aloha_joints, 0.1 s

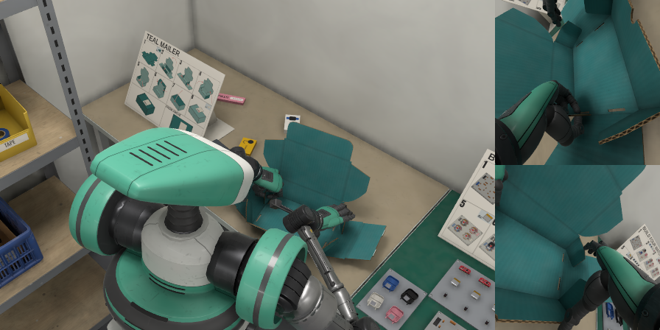R joints 18 41 -35 132 -4 -95 57, 441 -206 67, 12 -18 -98, 95 -27 17, 96, tips 14 -35 107, 21 128 109, 4 128 110, -12 129 106, -30 122 87. L joints 51 29 -58 99 45 -64 -15, 521 14 36, 24 17 -96, -40 91 6, 0, tips 15 -33 109, 20 -47 106, 7 -45 61, -10 -44 55, -22 -42 51. Torso joints 253. Base. Camera -517 -415 1269, 64 31 -70, 44 -90 0
[0.898, 0.499, -1.017, 1.725, 0.778, -1.122, -0.270, 0.00, 0.015, -0.033, 0.109, 0.020, -0.047, 0.106, 0.007, -0.045, 0.061, -0.010, -0.044, 0.055, -0.022, -0.042, 0.051, 0.314, 0.714, -0.610, 2.304, -0.061, -1.666, 0.998, 1.00, 0.014, -0.035, 0.107, 0.021, 0.128, 0.109, 0.004, 0.128, 0.110, -0.012, 0.129, 0.106, -0.030, 0.122, 0.087, 0.253, 0.000, 0.000, 0.000]

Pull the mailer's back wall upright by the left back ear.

[0.893, 0.499, -1.017, 1.707, 0.789, -1.119, -0.272, 0.00, 0.025, -0.048, 0.095, 0.023, -0.034, 0.098, 0.007, -0.045, 0.063, -0.010, -0.043, 0.056, -0.022, -0.042, 0.051, 0.342, 0.692, -0.603, 2.260, -0.029, -1.663, 0.976, 1.00, 0.015, -0.035, 0.108, 0.021, 0.128, 0.109, 0.004, 0.129, 0.109, -0.012, 0.129, 0.106, -0.030, 0.123, 0.086, 0.252, 0.000, 0.000, 0.000]
